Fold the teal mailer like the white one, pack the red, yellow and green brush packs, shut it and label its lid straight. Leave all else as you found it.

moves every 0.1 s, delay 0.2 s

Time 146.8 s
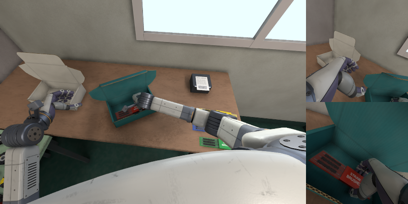C556 R478671358499600500457500590055t515510624i521580625m504579625r487581622l473579609e566614304 L413616334553561559569510428058t516490625i521417626m504416626r487416622l472414609e414623212 E486557

Rt500502500i499500500l500501500
R501501501500500499500t500504500i500496500
R501493500t501504500i500497500m500499500
R501477500t501510500i500496500m500494500
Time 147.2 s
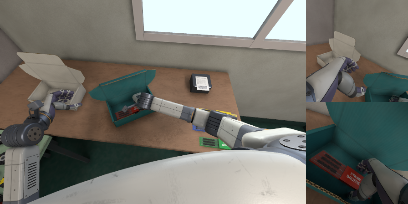C556 R478671358499600500457500590076t515502624i521593625m504592625r487589622l473591609e566614304 L413616334553561559569510428058t516490625i521417626m504416626r487416622l472414609e414623212 E486557

R502462500t501515500i500493501m500491501
R505456498t500498500i500499500m500497501e510489511
R513459496500501500500e517489509
R526467495500503500500e526491503
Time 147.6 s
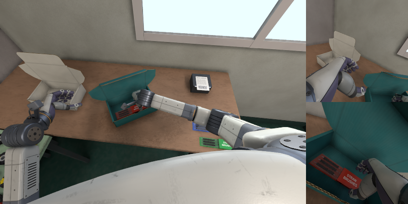C557 R479662358500600500457500590060t516513625i521587626m504588625r487589622l473591609e568612306 L413617334553561559569510428058t516490625i521417626m504416626r487416622l472414609e414623212 E486557

R540478494499506500500e535493495
R551491493499508500500e543493487
R557498493500509500500
R558500493500509500500
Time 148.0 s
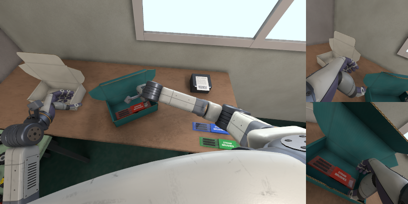C557 R489648355500600500461500592067t515506625i521588625m504588626r487589622l473591609e578608307 L413616334553561559569510428058t516490625i521417626m504416626r487416622l472414609e414623212 E486557

R557500493500509500500
R557500493499510499500
R557500493499510499500e543477480
R557500493500510500500e543472480
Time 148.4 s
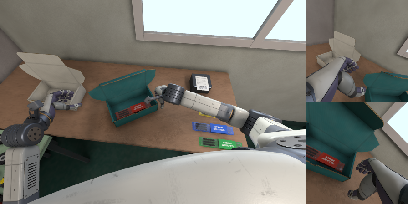C556 R513648353499600501474499597067t515506624i521588625m504588626r487589622l473591609e598604298 L413617334553561559569510428058t516490625i521417626m504416626r487416622l472414609e414623212 E486557

R558501493500509500500e542467478
R558501493500509500500e538464478
R557502495500509500500e534461480
R557507495500509500500e530459482
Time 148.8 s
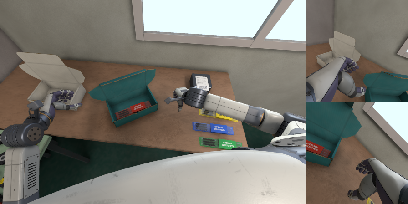C557 R538648350500600500488500599067t515506624i521588625m504588626r487589622l473591609e617592289 L413616334553561559569510428058t516490625i521417626m504416626r487416622l472414609e414623212 E486557

R557510496500509499500e525458485
R557511497500509499500
R556510497500509500500
R557511496499509500500
